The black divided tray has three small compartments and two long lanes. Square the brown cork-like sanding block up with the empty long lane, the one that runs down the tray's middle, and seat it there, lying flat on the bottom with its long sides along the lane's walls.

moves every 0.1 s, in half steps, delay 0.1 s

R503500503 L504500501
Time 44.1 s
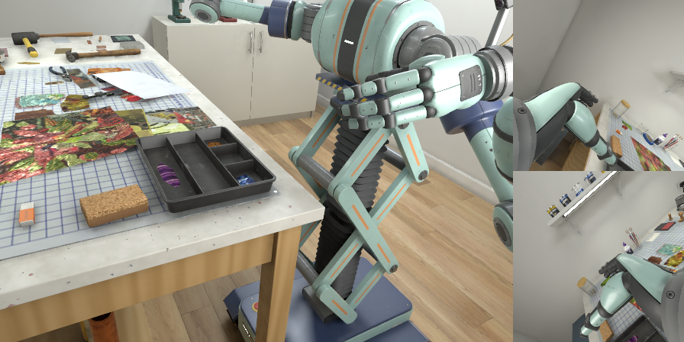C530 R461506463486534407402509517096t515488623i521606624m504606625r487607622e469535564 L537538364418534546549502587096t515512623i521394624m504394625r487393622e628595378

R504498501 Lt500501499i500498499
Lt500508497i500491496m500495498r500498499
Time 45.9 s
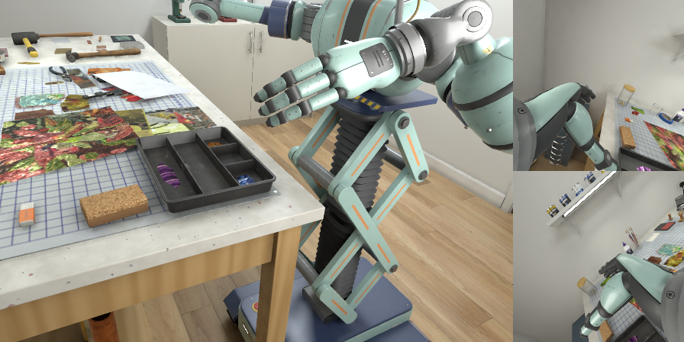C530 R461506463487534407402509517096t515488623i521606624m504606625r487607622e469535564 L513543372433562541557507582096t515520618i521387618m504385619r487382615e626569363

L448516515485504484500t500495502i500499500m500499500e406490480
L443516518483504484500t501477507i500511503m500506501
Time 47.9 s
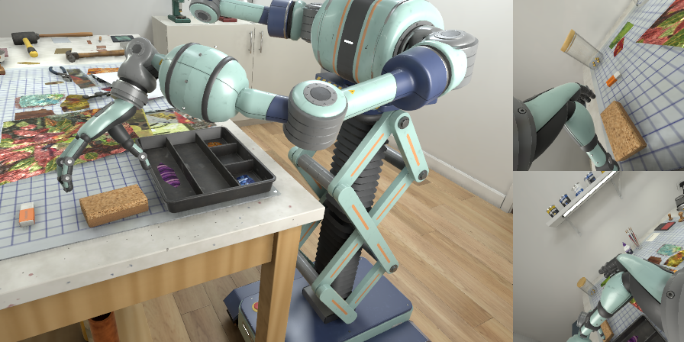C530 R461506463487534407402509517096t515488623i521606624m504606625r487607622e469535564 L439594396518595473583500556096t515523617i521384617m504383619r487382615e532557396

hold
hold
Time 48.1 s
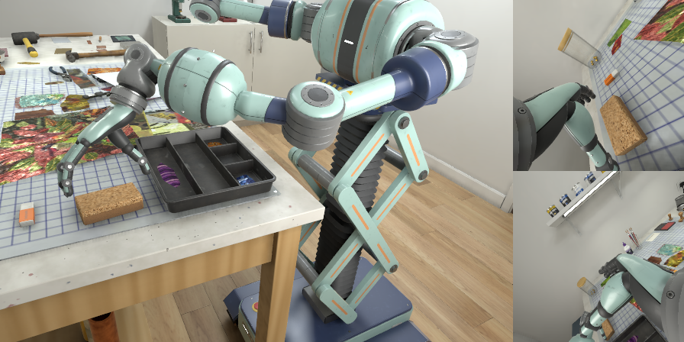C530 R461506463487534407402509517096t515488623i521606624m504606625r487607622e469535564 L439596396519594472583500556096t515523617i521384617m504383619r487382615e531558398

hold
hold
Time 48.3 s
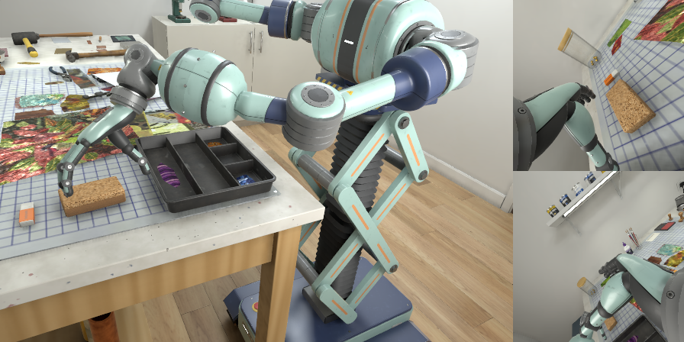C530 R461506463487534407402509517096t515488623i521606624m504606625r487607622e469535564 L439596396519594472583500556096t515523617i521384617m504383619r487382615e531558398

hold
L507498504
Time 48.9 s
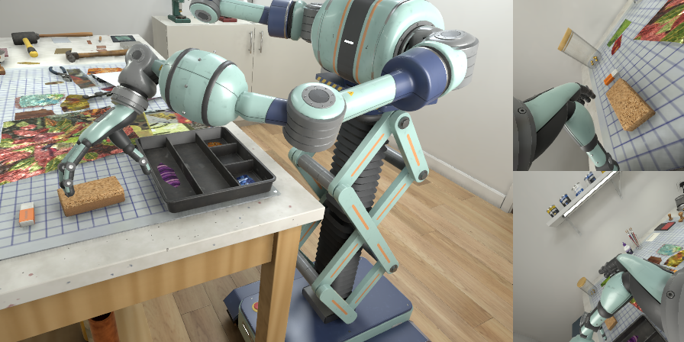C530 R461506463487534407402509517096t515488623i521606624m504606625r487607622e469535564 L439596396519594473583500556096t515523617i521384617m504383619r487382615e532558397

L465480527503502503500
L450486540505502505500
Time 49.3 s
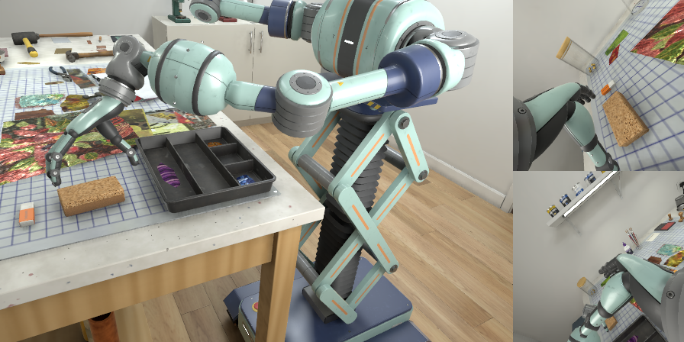C530 R461506463487534407402509517096t515488623i521606624m504606625r487607622e469535564 L431594402517595475583499555096t515523617i521384617m504383619r487382615e527555405

L484520515503500503500e475482560
L501516504
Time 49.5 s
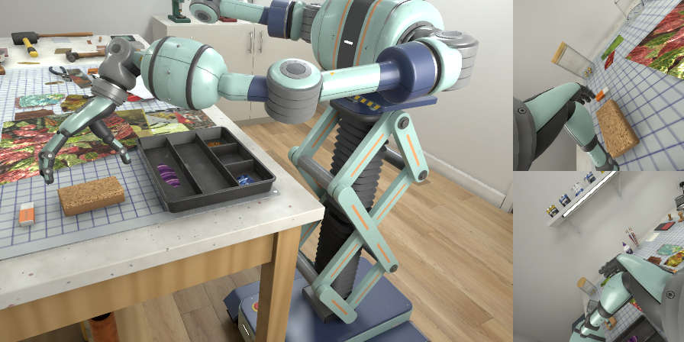C530 R461506464487534407402509517096t515488623i521606624m504606625r487607622e469535564 L426597405517596476584499555096t515523617i521384617m504383619r487382615e524552411

hold
hold
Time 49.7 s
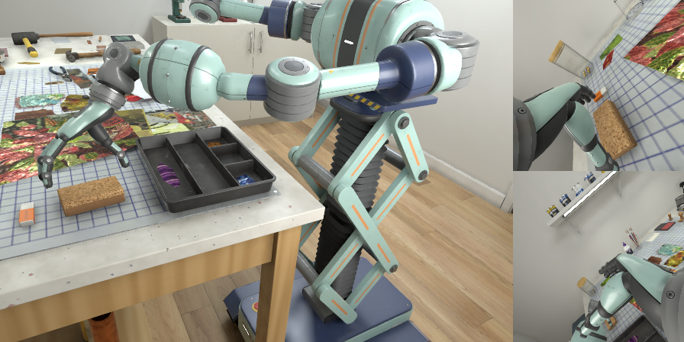C530 R461506463487534407402509517096t515488623i521606624m504606625r487607622e469535564 L426598405516596477584499555096t515523617i521384617m504383619r487382615e523551413

hold
L507512504
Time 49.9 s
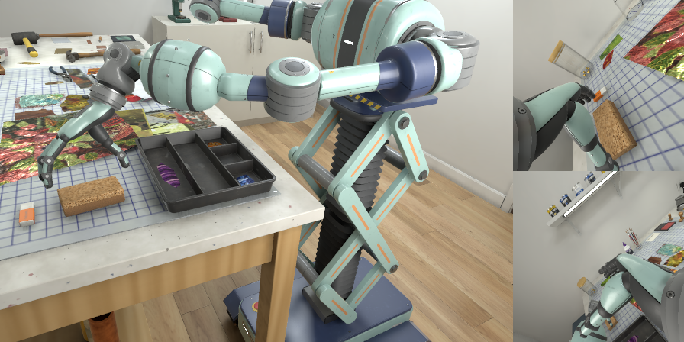C530 R461506463487534407402509517096t515488623i521606624m504606625r487607622e469535564 L426598405516596477584499555096t515523617i521384617m504383619r487382615e523552413

L508528502e488502534
L508538502
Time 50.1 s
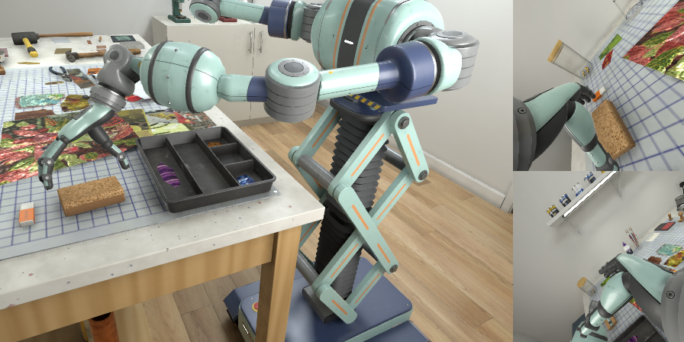C530 R461506463487534407402509517096t515488623i521606624m504606625r487607622e469535564 L426600405516596477584499555096t515523617i521384617m504383619r487382615e523552413

L508534500
L510528502
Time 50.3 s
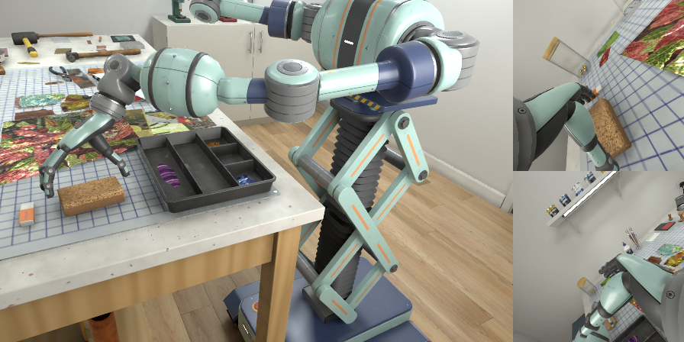C530 R461506463487534407402509517096t515488623i521606624m504606625r487607622e469535564 L425604405516596477584499555096t515523617i521384617m504383619r487382615e523552413

L512518503
L512508503
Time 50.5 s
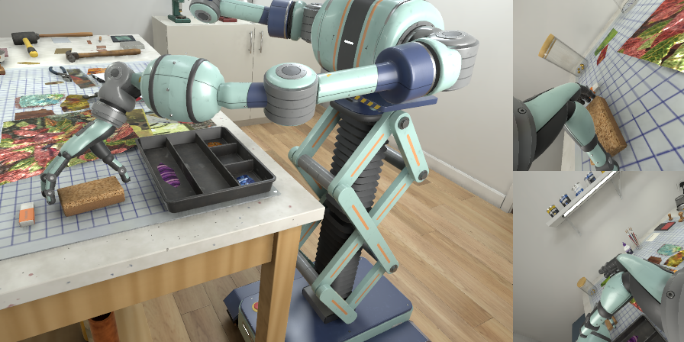C530 R461506463487534407402509517096t515488623i521606624m504606625r487607622e469535564 L425607405516596477584499555096t515523617i521384617m504383619r487382615e523554414

hold
hold
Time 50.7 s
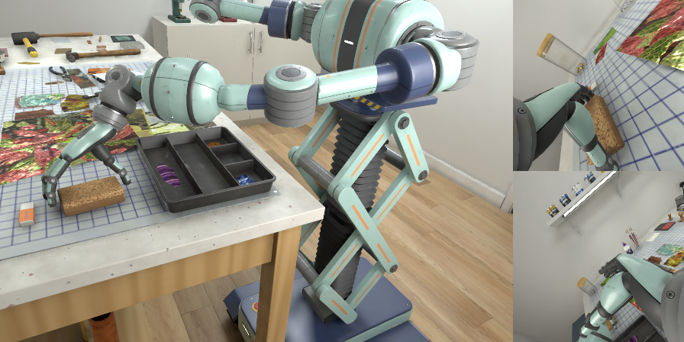C530 R461506463487534407402509517096t515488623i521606624m504606625r487607622e469535564 L425608405516596477584499555096t515523617i521384617m504383619r487382615e523555414

hold
Lt500496502i500502502m500504503r500504502
Lt500495503i500504503m500506503r500505503
Li500505503m500506503r500505503
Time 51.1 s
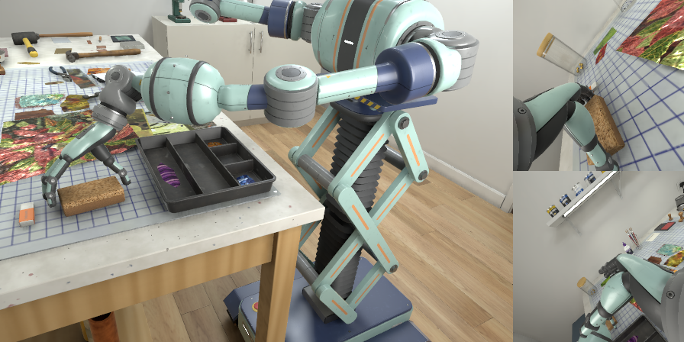C530 R461506463487534407402509517096t515488623i521606624m504606625r487607622e469535564 L425608405516596477584499555096t515522618i521384618m504383620r487383616e523555414

Li500506503m500506503r500504503
Li500503502m500505503r500504503
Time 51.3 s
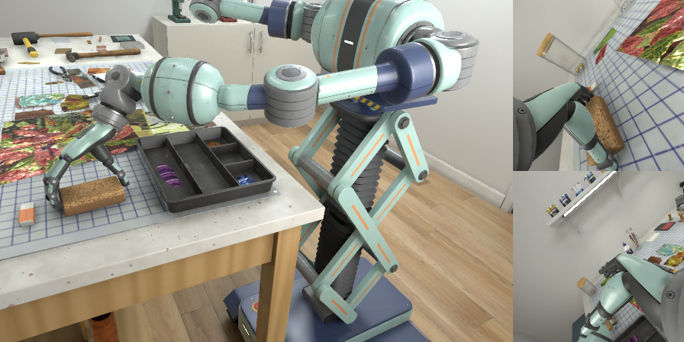C530 R461506463487534407402509517096t515488623i521606624m504606625r487607622e469535564 L425608405516596477584499555096t515519620i521387620m504388622r488387618e523555414

Lt500504497i501500500m500505502r500505503
Li500500499m500505501r500506502
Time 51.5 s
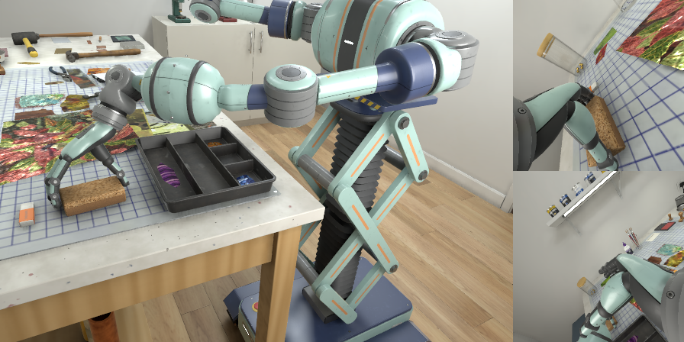C530 R461506463487534407402509517096t515488623i521606624m504606625r487607622e469535564 L425608405516596477584499555096t515519620i521388621m504391624r488389620e523555414

Lt500503498m500505501r500506501
Lm500505500r500505500
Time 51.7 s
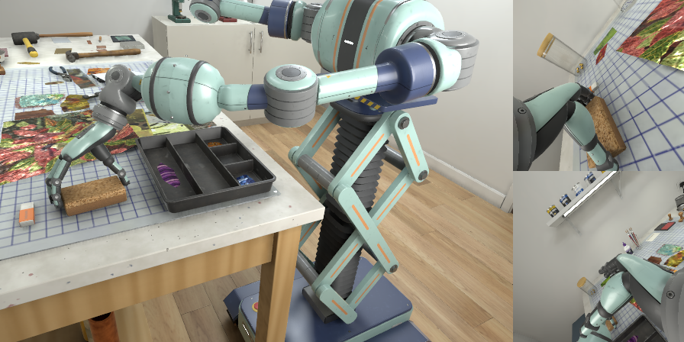C530 R461506463487534407402509517096t515488623i521606624m504606625r487607622e469535564 L425608405516596477584499555096t515521618i521388621m504394625r488393621e523555414

Li500498499m500505500r500505500
Lt500497501m500500501r500499500
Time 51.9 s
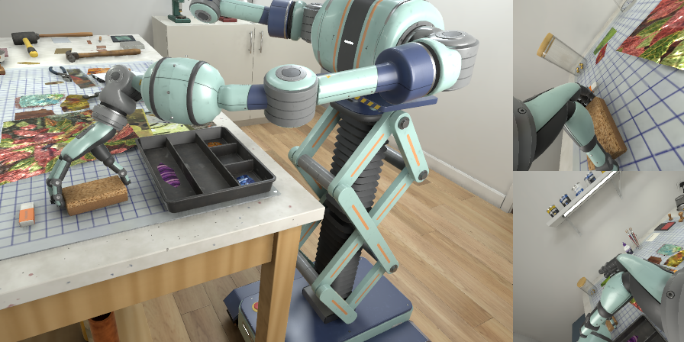C530 R461506463487534407402509517096t515488623i521606624m504606625r487607622e469535564 L425608405516596477584499555096t515523617i521388620m504397625r488397622e523555414

Lt500493503i500501501m500500501
Lt499491504i500504502m500501501
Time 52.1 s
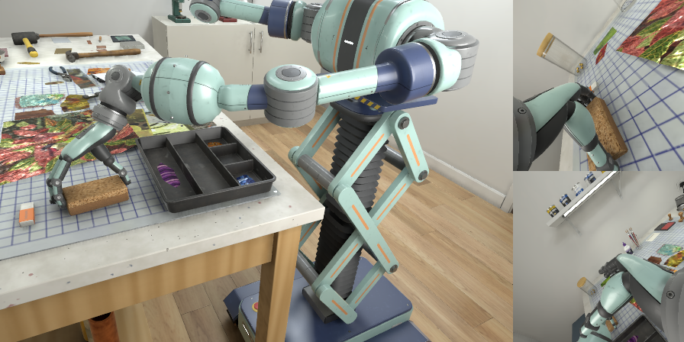C530 R461506463487534407402509517096t515488623i521606624m504606625r487607622e469535564 L425608405516596477584499555096t515522617i521387619m504397625r488398621e523555414

Lt499494502m500504500r500501500
Lt500495501i500504502m500508500r500503501
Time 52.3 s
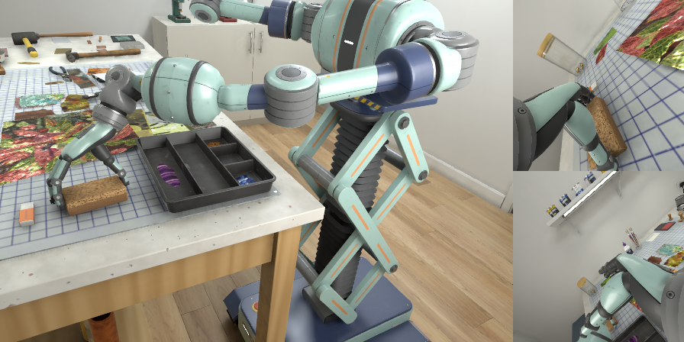C530 R461506463487534407402509517096t515488623i521606624m504606625r487607622e469535564 L425608405516596477584499555096t515518620i521389621m504395626r488395621e523555414

Lt500495501m500509500
Lt499496501i500503501r500504501
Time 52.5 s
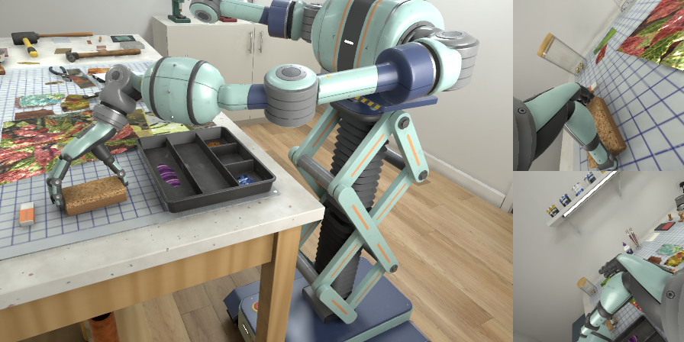C530 R461506463487534407402509517096t515488623i521606624m504606625r487607622e469535564 L425608405516596477584499555096t515517620i521390621m504395625r487395621e523555414

Lr500503501
Lt498496501
L512494503
L510488502
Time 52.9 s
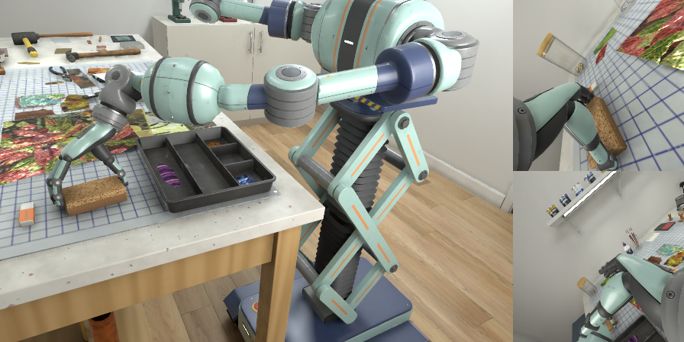C530 R461506463487534407402509517096t515488623i521606624m504606625r487607622e469535564 L425608405516596477584499555096t516517620i521391622m504396625r487396622e523555414

L510476502500506502500
L509460504500514502500e498480500
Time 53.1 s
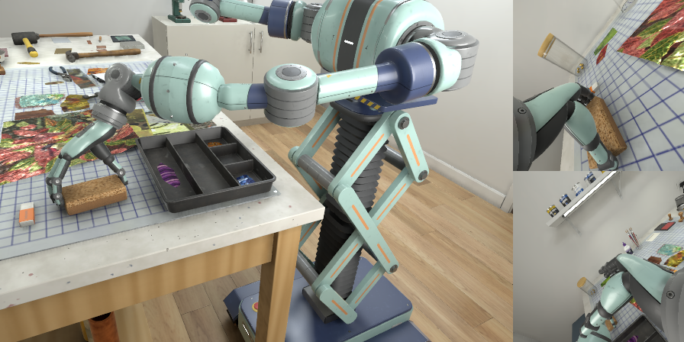C530 R461506463487534407402509517096t515488623i521606624m504606625r487607622e469535564 L425607405516596477584499555096t516517620i521391622m504396625r487396622e523555414

L515444507500526500500
L524430513500542500500
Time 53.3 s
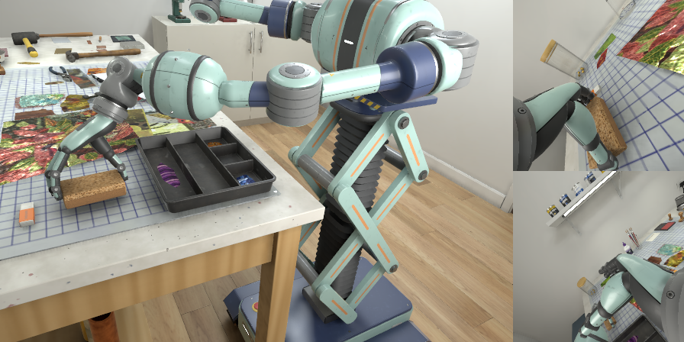C530 R461506463487534407402509517096t515488623i521606624m504606625r487607622e469535564 L425603405514596476587500549096t516517620i521391622m504396625r487396622e524553411

L538438523500550500500t497497501m501509501
L552454534500554500500
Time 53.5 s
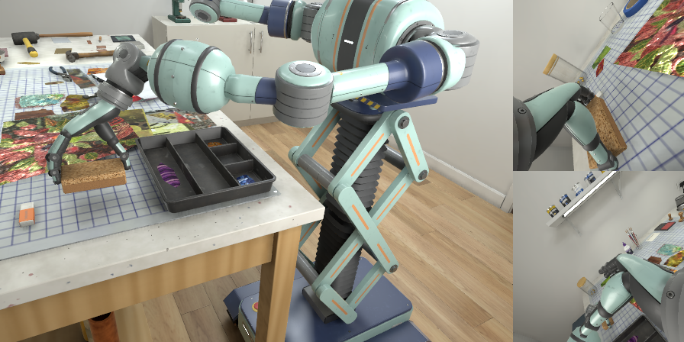C530 R461506463487534407402509517096t515488623i521606624m504606625r487607622e469535565 L428595406509596474594500534096t516517620i521391622m504396625r487396622e527550404

L564474543500554498500
L572490546500554498500e543510444
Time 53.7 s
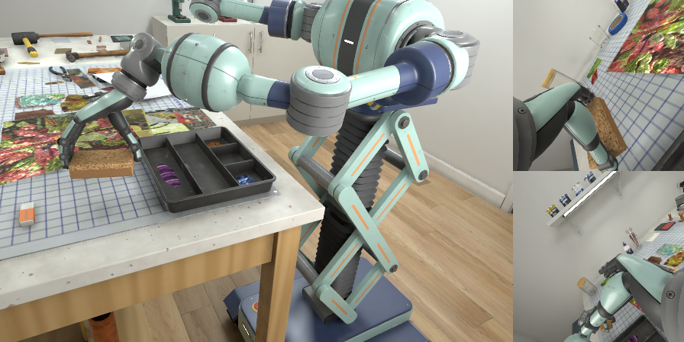C530 R461506463487534407402509517096t515488623i521606624m504606625r487607622e469535565 L433591410504596472599501515096t515518620i521392622m504396625r487396622e532550395

L573498549500554498500
L573500549500554498500
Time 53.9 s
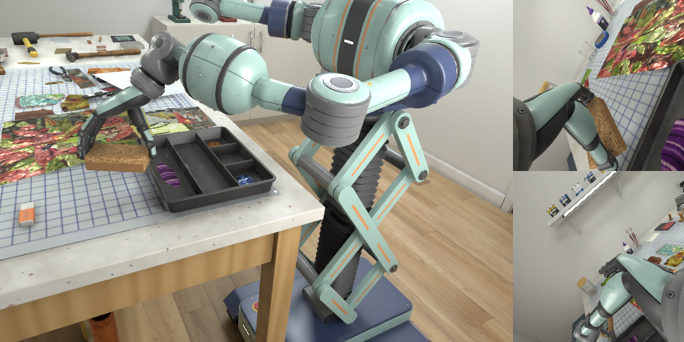C530 R461506463487534407402509517096t515488623i521606624m504606625r487607622e469535565 L440591415498596471600500495096t515518620i521392622m504396625r487396622e538551387

L571500548502552498500
L572500546502552498500
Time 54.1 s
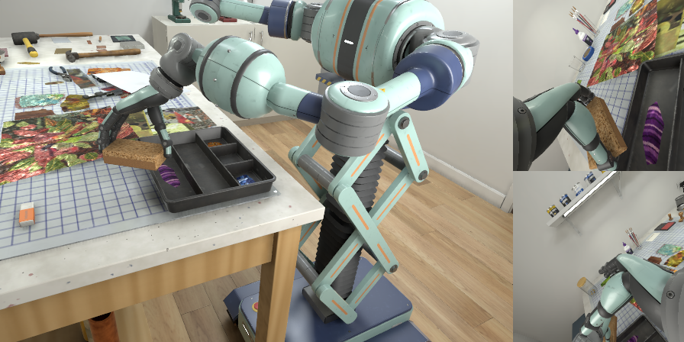C530 R461506463487534407402509517096t515488623i521606624m504606625r487607622e469535565 L447590419493596472597500476096t515518620i521392622m504396625r487396622e543552382

L572500546500554498500
L572500546500554498500
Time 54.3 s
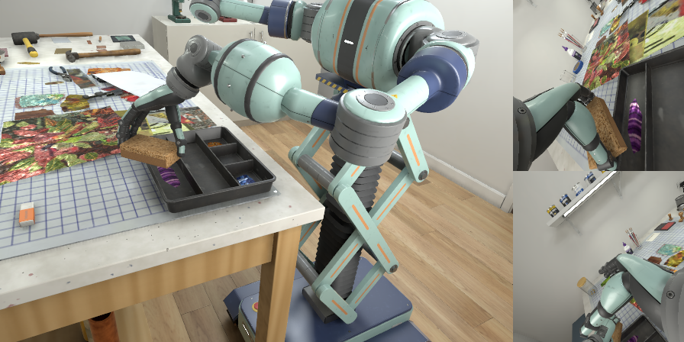C530 R461506463487534407402509517096t515488623i521606624m504606625r487607622e469535565 L454590424488596474591500458096t515518620i521392622m504396625r487396622e548553377

L572500546500554498500
L572502546500552498500e524508485
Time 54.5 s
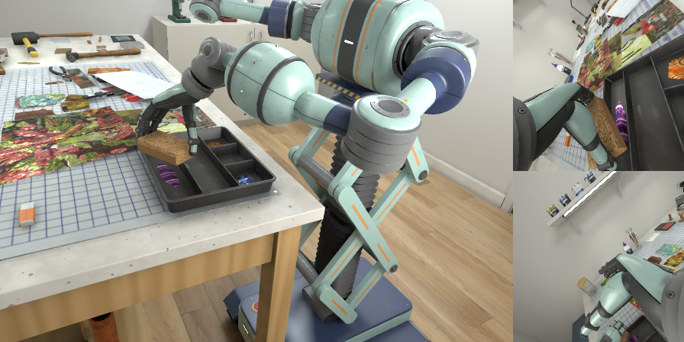C530 R461506463487534407402509517096t515488623i521606624m504606625r487607622e469535565 L462590429483596477581500441096t515518620i521392622m504396625r487396622e552554374

L568506543500550498500e519504488
L559510539500546498500t499496501r501502500
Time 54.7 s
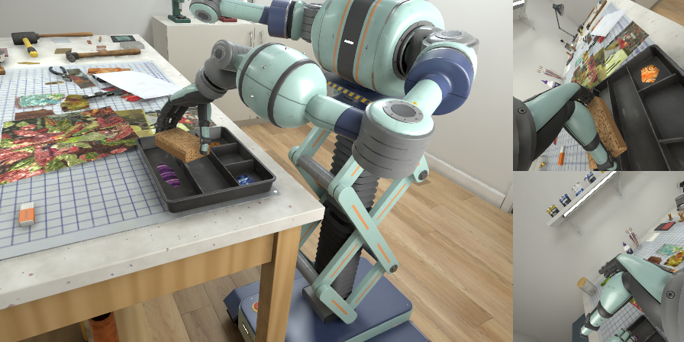C530 R461506463487534407402509517096t515488623i521606624m504606625r487607622e469535565 L469591433479596480568500427096t515518620i521392622m504396625r487396622e556555372

L545518530500540498500
L527524518500530498500
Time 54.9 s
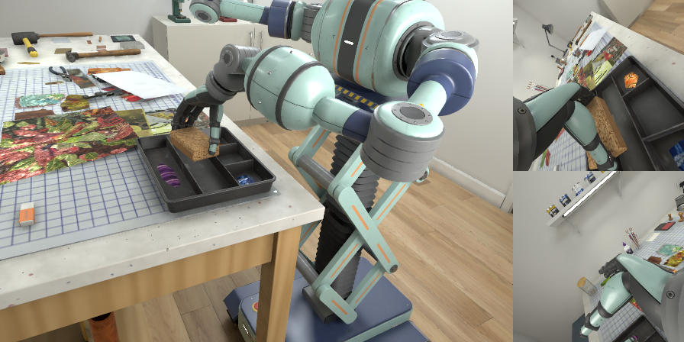C530 R461506463487534407402509517096t515488623i521606624m504606625r487607622e469535564 L474592437476596483555499417096t515518620i521392622m504396625r488396622e558555370

L513520507500518498500t499496501r500503501
L506510501500508498500
